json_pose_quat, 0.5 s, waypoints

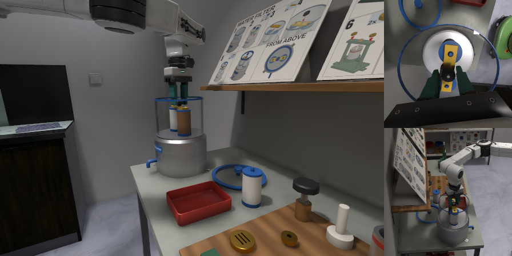R 864 4 265, 0 0 -100, -99 -16 0, 37. Camera 522 -630 321, 52 83 -22, 84 -53 -3
{"arm": {"position": [0.864, 0.004, 0.265], "rotation": [0.001, 0.762, -0.647, -0.002], "gripper": 0.037}}

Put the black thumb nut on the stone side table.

{"arm": {"rotation": [0.000, 0.793, -0.609, -0.001], "gripper": 0.000}}
